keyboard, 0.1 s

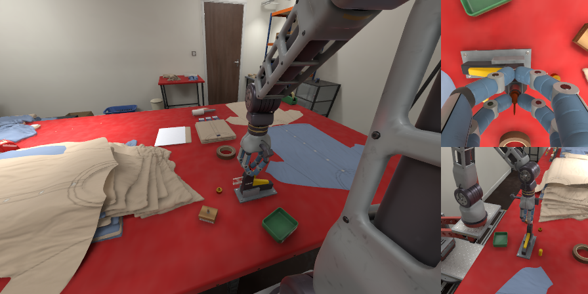R 112 366 410, 0 100 0, -96 0 -27, 0, tips 19 -6 147, 18 7 147, -18 10 147, -18 -11 147. Base. Camera 527, 0 55 83, 100 0 0

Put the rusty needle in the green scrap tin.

> d2 r9 s2 k1 thumb 0 4 -2 index 0 -4 -2 middle 0 -5 -2 ring 0 5 -2
